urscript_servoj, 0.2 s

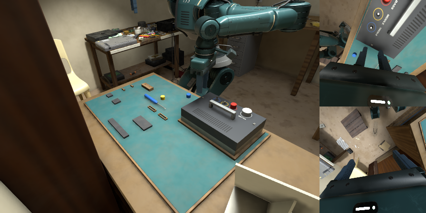R joints 139 52 -109 113 -55 97 -121, 357 -215 307, 0 0 -100, 0 100 0, 110. L joints 81 118 -81 123 -86 89 136, 225 507 124, 1 1 -100, 75 66 1, 32. Torso joints 357. Base. Camera 501 1058 477, -16 -80 -58, -97 24 -6
servoj([2.4287, 0.9006, -1.9050, 1.9804, -0.9599, 1.7007, -2.1115]) # right
rq_move(0) # right
servoj([1.4221, 2.0609, -1.4088, 2.1456, -1.5071, 1.5532, 2.3809]) # left
rq_move(181) # left
set_torso([0.357])
set_base([0.000, 0.000, 0.0000])

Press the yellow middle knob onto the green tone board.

servoj([1.3869, 1.8891, -1.4020, 2.1899, -1.5306, 1.5277, 2.4037]) # left
set_base([0.000, 0.000, -0.0001])
